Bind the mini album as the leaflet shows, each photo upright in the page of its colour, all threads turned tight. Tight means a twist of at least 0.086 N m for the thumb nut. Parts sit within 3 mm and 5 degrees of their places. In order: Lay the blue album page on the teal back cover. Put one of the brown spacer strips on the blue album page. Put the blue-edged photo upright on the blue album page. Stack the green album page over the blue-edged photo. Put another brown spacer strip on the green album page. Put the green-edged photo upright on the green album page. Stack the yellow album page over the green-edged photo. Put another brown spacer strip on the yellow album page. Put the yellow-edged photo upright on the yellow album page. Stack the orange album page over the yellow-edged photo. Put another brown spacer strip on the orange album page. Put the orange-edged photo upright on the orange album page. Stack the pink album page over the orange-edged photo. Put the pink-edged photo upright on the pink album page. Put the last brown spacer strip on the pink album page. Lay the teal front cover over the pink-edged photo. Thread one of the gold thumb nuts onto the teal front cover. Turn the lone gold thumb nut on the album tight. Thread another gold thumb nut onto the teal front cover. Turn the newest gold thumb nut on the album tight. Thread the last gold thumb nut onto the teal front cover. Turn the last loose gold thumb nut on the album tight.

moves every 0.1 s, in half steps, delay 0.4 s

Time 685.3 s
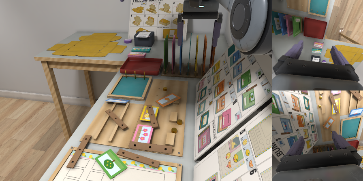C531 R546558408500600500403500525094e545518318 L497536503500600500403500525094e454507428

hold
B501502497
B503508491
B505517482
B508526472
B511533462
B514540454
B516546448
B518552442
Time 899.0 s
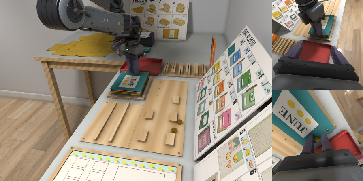C531 R493609468501600500410501544027e454525392 L487593498523555420409540502094e410513557

R500500500500384500500
R500500500499384501500
R500500500499384501500
R500500500500384503500
R500500500499384501500
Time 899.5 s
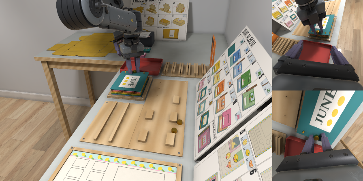C531 R493609468501600500422501438027e469523390 L488593498523555420409540502094e410513557

R499500501499384501500
R500500500499384501500
R500500500500384500500
R500500500500384500500e553472516
R500500500499384501500
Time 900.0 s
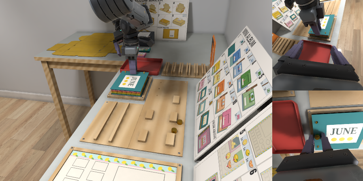C531 R493609468501600500522499402027e489518393 L487593498523555420409540502094e410513557

R500500500499384501500
R501498501499382501500
R499498501499382501500
R499500501500382503500
R500500500501384501500e534470525
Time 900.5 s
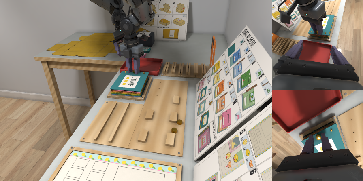C531 R493609468501600500597499477027e504509398 L488593498523555420409540502094e410513557

R500500500500384500500
R499500501500382500500
R500498503500392500500
R501498499499434501500
R499500499499476501500
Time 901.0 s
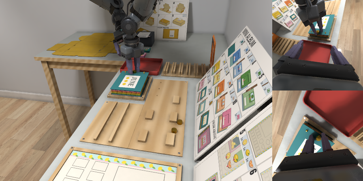C531 R493609468501600500571500570027e515500407 L488593498523555420409540502094e410513557

hold
hold
R500500500500502500472
R500500500
hold
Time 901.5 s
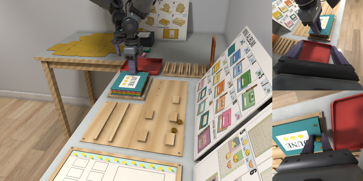C531 R493609468500600500526500597027e519495412 L487593498523555420409540502094e410513557

hold
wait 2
R499500499500508500500
R499500499500550500500
R499500501500594500500
R499500501500614500500e467538462
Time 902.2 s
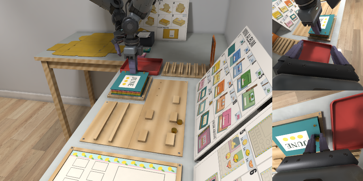C531 R493609468500600500527500596017e519495412 L488593498523555420409540502094e410513557

R499500501500618500500
R499500501500618500500
R499500501500618500500
R499502501503618500500
R499502501503618500500
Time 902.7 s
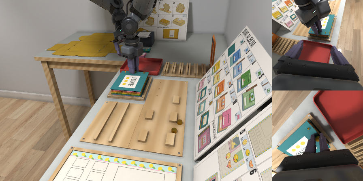C531 R493608469500600500583500556017e512503405 L488593498523555420409540502094e410513557

R499500501500618500500e448536474
R497500500500618500500
R497500503501618501500
R497500503501618501500
R497500503501620501500
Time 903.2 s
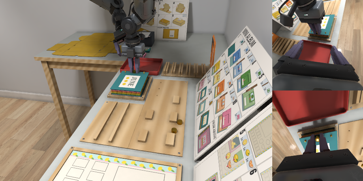C531 R495609469501600500587499451017e501511398 L488593498523555420409540502094e410513557

R497500503503620500500e426528484
R496500502503618500500
R497500500501618501500
R497500500501620501500
R497500500500620500500
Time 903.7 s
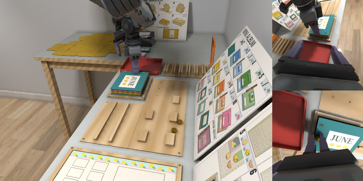C531 R495609468501600499494500400017e485519392 L488593498523555420409540502094e410513557

R499500499500620500500
R499500499500620500500
R499500499501620499500
R497500500500620500500
R496498499500620500500
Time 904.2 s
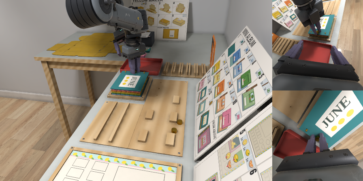C531 R495609468500600500408500461017e466524391 L487593498523555420409540502094e411513557

R496498502500620500500
R496500502500620500500
R497500503500620500500
R499500501501620499500
R499500501501618499500
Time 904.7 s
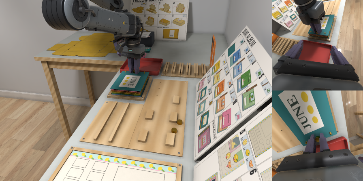C531 R494609467500600500425500566017e452525392 L488593498523555420409540502094e411513557

R499500501500618500500
R501500501500618500500
R501500499500618500500
R499500499500610500500
R499500499499568499500
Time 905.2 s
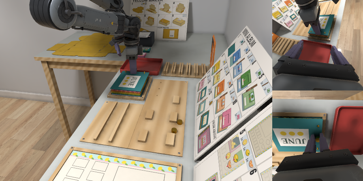C531 R493609468500600500527500596018e442524401 L487593498523555420409540502094e411513557

hold
R496500496499502501500
R496500496499500501500
hold
R499500499500500500500
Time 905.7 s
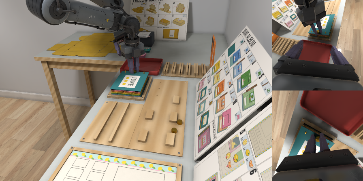C531 R494609469501600500591499542017e436523411 L488593498523555420409540502094e411513557

hold
hold
hold
R499500499500500500500
hold
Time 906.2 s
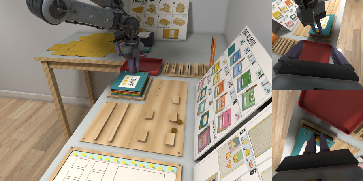C531 R494608469501600500591499541017e436523412 L488593498523555420409540502094e411513557

hold
hold
R499500499500498500510
R499500499500498500508
hold
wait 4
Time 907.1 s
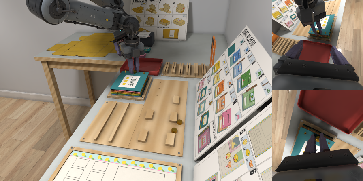C531 R494608469501600501592499540018e436522412 L488593498523555420409540502094e411513557

hold
R501498501
R500486500499496501500
R500474494499492501507
R504472474497472495500
R509478451494448486500
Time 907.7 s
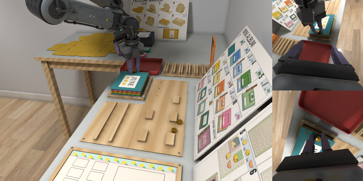C531 R493608469501600500591499541025e436523412 L487593498523555420409540502094e411513557

R513486431489428482500
R517494418486418479500
R519498410486416479500
R518498406486416482500e512468376
R519496404488422486500e502460384
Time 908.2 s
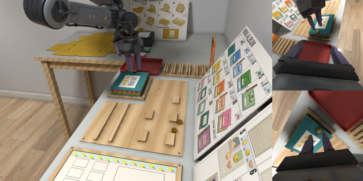C531 R496602457512599497564495577032e441524394 L487593498523555420409540502094e411513557

R522496401490432491500e487454397
R522498401493442493500e478450413
R522500401494450497500e478450426
R523502402496456502500e485456438
R526502405497458506500e499460448
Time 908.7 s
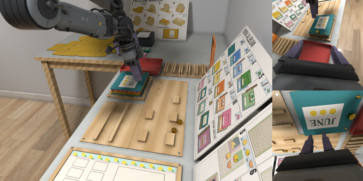C531 R501601433527596500502500600032e444515362 L488593498523555420409540502094e410513557

R529502405498456509500
R533504406495452512500
R539506409491448513500
R546508413488440513500
R552510415487430515500
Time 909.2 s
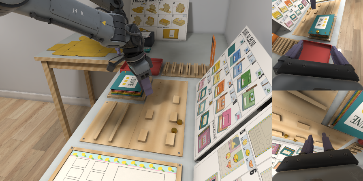C531 R509602404522597508454503589032e442503346 L487593498523555420409540502094e411512557

R555510418484424518500
R553512429482428517500
R542516447488440513500
R523520472492464509500
R507518490
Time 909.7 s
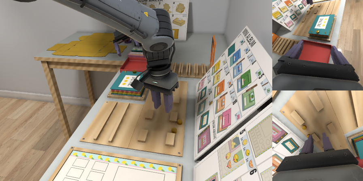C531 R523604381505600504410502544032e465496339 L488593498523555420409540502094e410512557

R497512500
hold
hold
hold
hold
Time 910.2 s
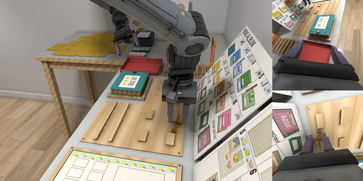C531 R527608375499600499403499523032e476496341 L487593498523555420409540502094e411512557

R496512502
R493522502501502499500
R492528500
R493528499501502499500
R496524502
R499518501
